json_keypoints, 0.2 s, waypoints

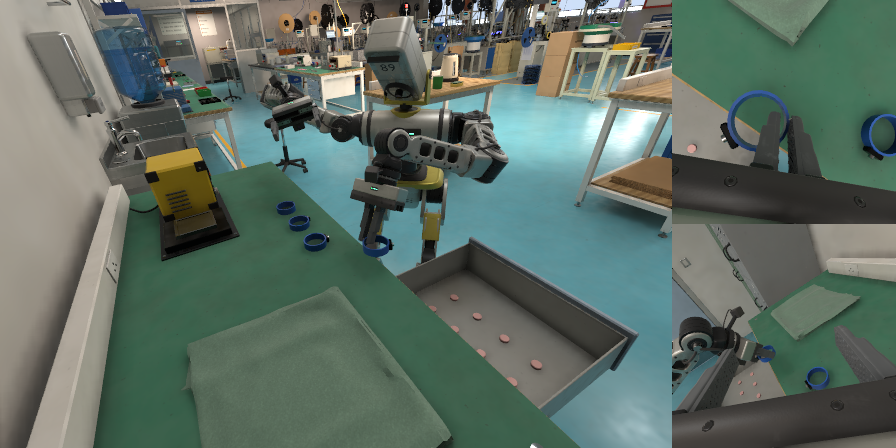R 449 -225 468, 88 43 -21, 39 -90 -21, 100. L 615 -13 276, 46 -18 -87, -37 -93 0, 10. Camera 1163 120 663, -80 -30 -52, -30 95 -8
{"right": {"points": [344.0, -276.2, 492.7, 426.0, -170.7, 480.3, 472.8, -278.4, 455.2]}, "left": {"points": [559.8, 9.1, 379.9, 609.8, -26.9, 275.9, 620.9, 0.8, 275.9]}}

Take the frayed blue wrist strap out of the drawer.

{"right": {"points": [373.6, -246.0, 480.2, 450.7, -140.6, 452.2, 498.2, -245.8, 432.2]}, "left": {"points": [574.5, -14.3, 386.8, 620.7, -54.4, 283.2, 631.0, -37.3, 283.0]}}
